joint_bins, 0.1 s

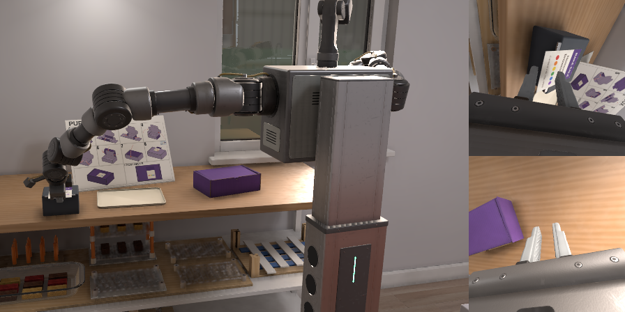R joints 103 31 -111 118 -60 -21 -7, 552 -160 190, 42 17 -89, 4 -99 -17, 20. L joints 86 89 -135 66 5 27 0, 432 776 87, 71 -7 -70, 70 -5 72, 30. Torso joints 759. Base. Camera -1328 832 647, 90 -35 -24, -36 -93 3

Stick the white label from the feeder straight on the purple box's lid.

128 128 128 127 128 128 127 46 129 128 129 128 125 128 127 1 128 128 128 128
